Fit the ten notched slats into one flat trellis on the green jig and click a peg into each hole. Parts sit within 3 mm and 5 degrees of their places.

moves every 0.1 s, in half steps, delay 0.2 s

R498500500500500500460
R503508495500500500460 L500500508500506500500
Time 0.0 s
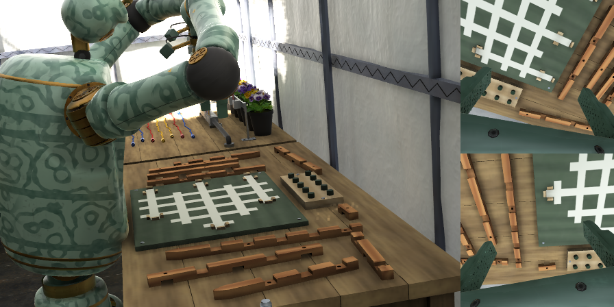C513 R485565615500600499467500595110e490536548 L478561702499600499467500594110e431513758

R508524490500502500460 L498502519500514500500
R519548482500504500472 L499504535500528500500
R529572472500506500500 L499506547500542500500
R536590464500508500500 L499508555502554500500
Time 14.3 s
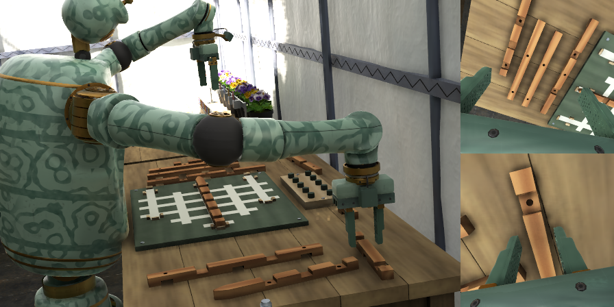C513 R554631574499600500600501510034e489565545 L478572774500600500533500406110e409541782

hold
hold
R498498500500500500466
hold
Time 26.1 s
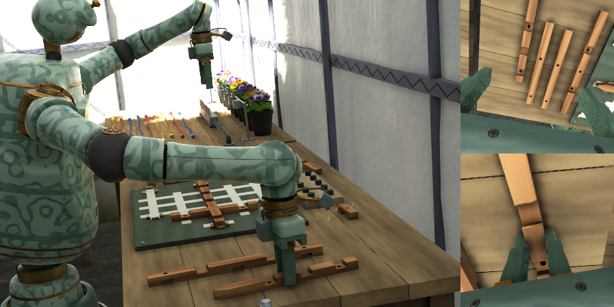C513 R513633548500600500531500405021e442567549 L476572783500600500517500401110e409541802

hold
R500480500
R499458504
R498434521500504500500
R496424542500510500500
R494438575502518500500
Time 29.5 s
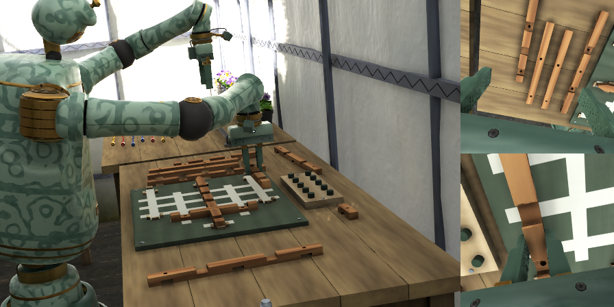C513 R504621696500600500402500482021e471569631 L476572783500600500517500401110e409541802

R498506502500500500500
hold
hold
R504506497
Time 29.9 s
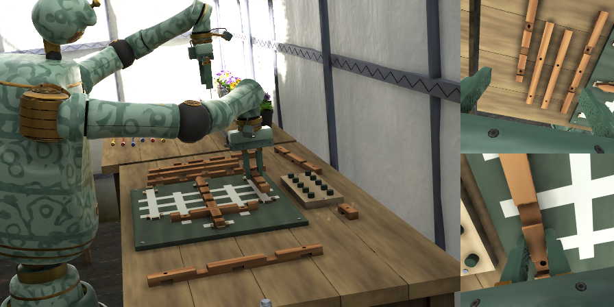C513 R503624698500600500401500483021e471570633 L476572783500600500517500401110e409541802

R507514496
R506518497500502500500
R502518500
R498516500
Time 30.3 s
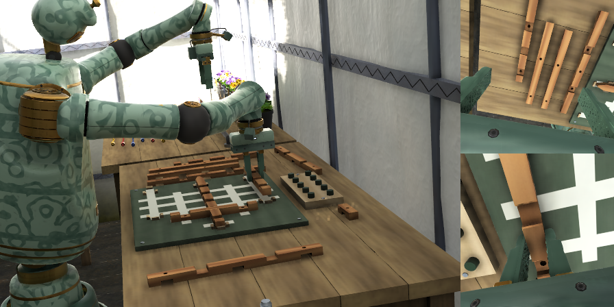C513 R505626697500600500401500483021e470572634 L476572783500600500517500401110e409541802

R498514500
R500512500e500498498
R500512500e502496498
R500508498e501500496
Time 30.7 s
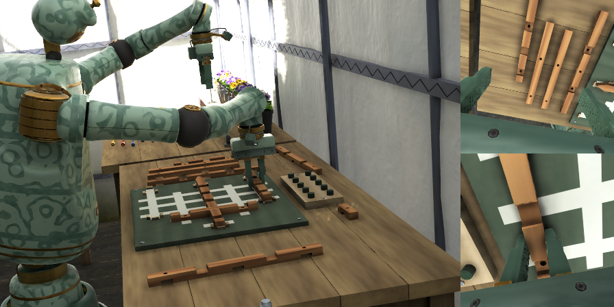C513 R505630697500600499401500484021e470573634 L476572783500600500517500401110e409541802

R500504498500500500500
hold
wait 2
R500502498500500500516
hold
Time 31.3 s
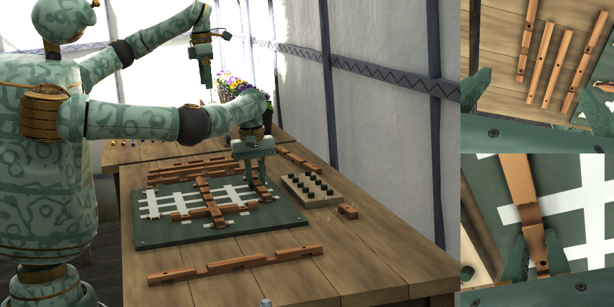C513 R505630698500600501401500484021e470572634 L475572783500600500517500401110e409541802

hold
hold
hold
hold
R498480498 L498516502500500500460
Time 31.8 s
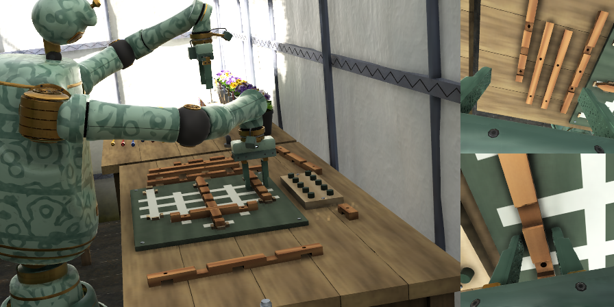C513 R505631697500600501401500484037e470573634 L476572783500600500517500401110e409541802

R498458498500498500500 L500538508500500500460
R498436492500486500500 L499566515500500500460
R499426482500470500500 L500588518500500500472
R498426468500458500500 L500604520
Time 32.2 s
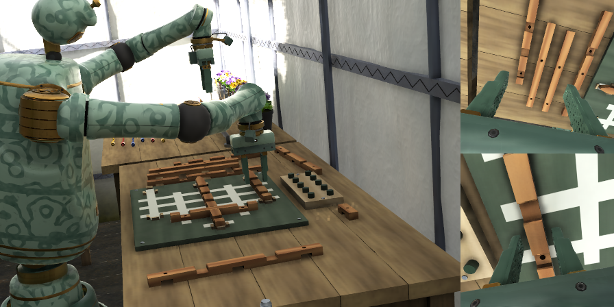C513 R504623697500600501402500480037e471568632 L476579784500600500517500401069e408546803

R497434454500450500500 L500612522
R495446444498446500500 L500616522
R496458438498444500500 L500612520
R495470434500442500500 L501596516
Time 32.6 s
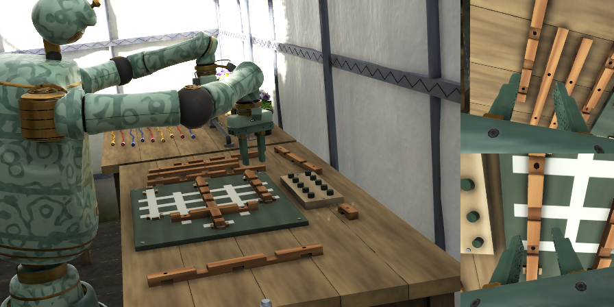C513 R504610688500600500414501448037e474559622 L476603789499600499517500401042e405557805

R495478432500442502500 L500578512502500498500
R495480432498442500500 L501558506
R495484434498440500500 L498540502
R495486434500440500500 L498520500
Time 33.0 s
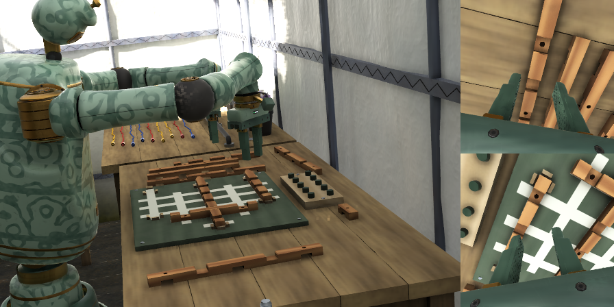C513 R503604674500600500443500418037e475554608 L476620792500600500517500401042e404564805

R495486434500440502500
R495484432498442500500
R495484432498442500500
R494484430500442500500
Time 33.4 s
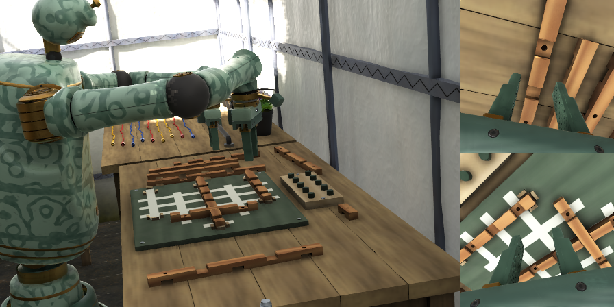C513 R502602660500600500483500401037e473549594 L476623792500600500517500401042e404565805

R494484428500444500500
R493484424498446500500
R495484423498448500500
R494484430500458500500
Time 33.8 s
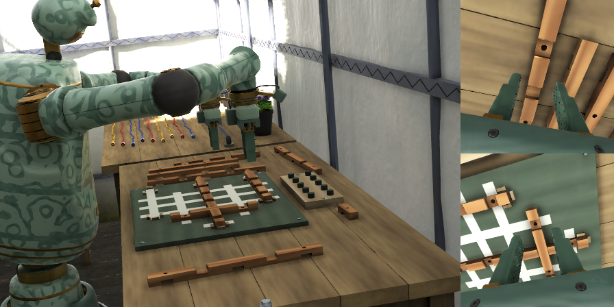C513 R501599645500600500523500403037e468546581 L476623792500600500517500401042e404565805

R496486438500468500500
R496490450498480500500
R497492464498488500500
R498494480
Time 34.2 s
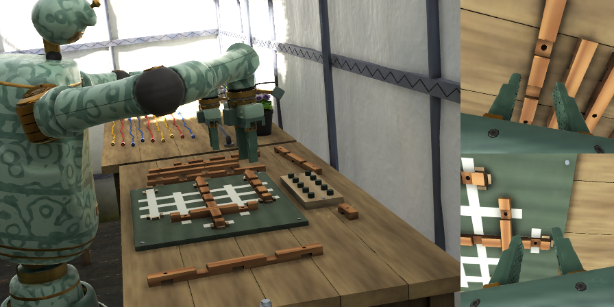C513 R501596632500600500546500411037e462543571 L476623792500600500517500401042e404565805

hold
hold
hold
L502514500
L504532499498498502500
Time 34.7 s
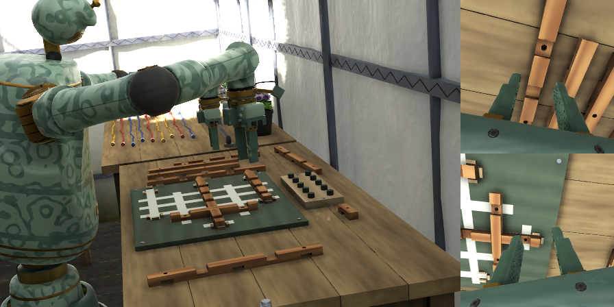C513 R500595630500600500549500413037e461543569 L476623792500600500517500401042e404565805

R498500500 L502542500
L500542500498500500492
L500532500
L500524500e504504497
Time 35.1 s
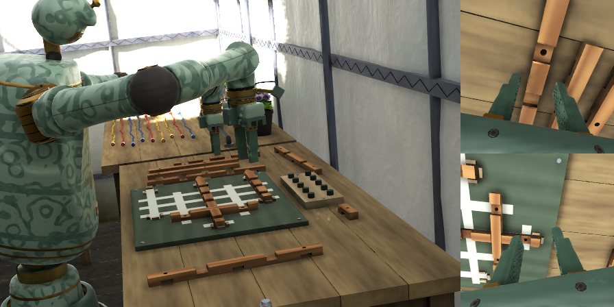C513 R500595630500600500548500413037e461543569 L477630792499600499518499402042e405568804

L500512498e502496500
hold
hold
L498498500502500500466
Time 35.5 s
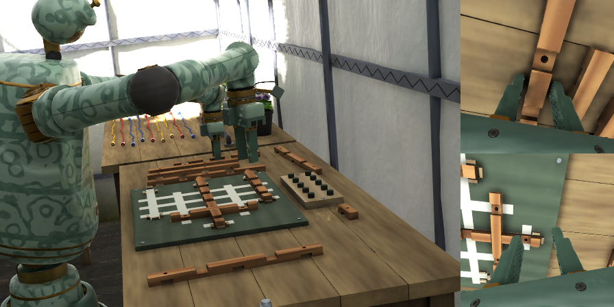C513 R500595630500600500548500412037e461543569 L477634791499600499517499402034e405568804

hold
hold
L500498500
hold
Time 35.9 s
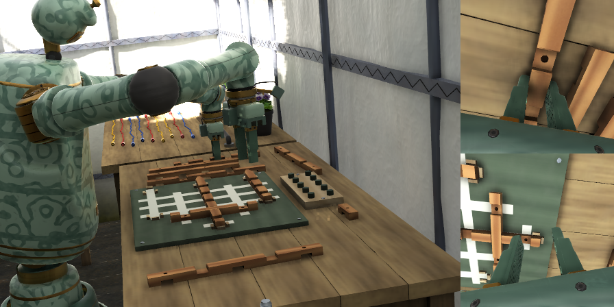C513 R500595630500600500548500412037e461543569 L477634791500600499517499402021e405568804

hold
hold
L500482500
L497462496
L493438485500494500500
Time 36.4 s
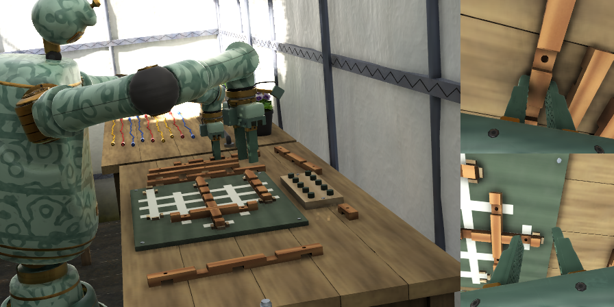C513 R500595630500600500548500412037e461543569 L477633791499600499517499402021e405568804

L485426466498490500500
L476438440498480500500
L467462415500472500500
L463482403500466500500
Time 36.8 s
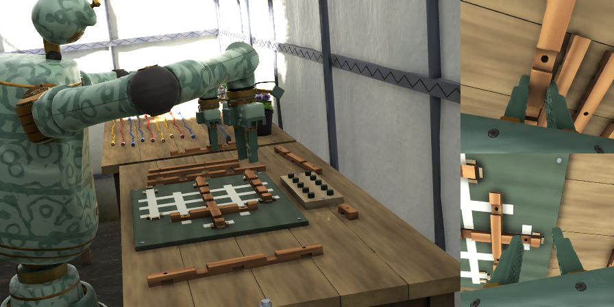C513 R500595630500600500548500412037e461543569 L474620785500600499525499403021e404563805

L463492403500464500500
L463498405498462500500
L463502405498458500500
L465502407498458500500
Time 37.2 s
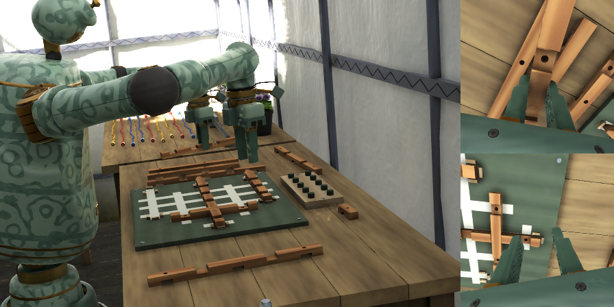C513 R500595630500600500548500412037e461543569 L467617765501600500548500413021e405562805

L466500409498458500500
L466500411498456500500
L466500411500454500500e547484479
L467500413500454500500
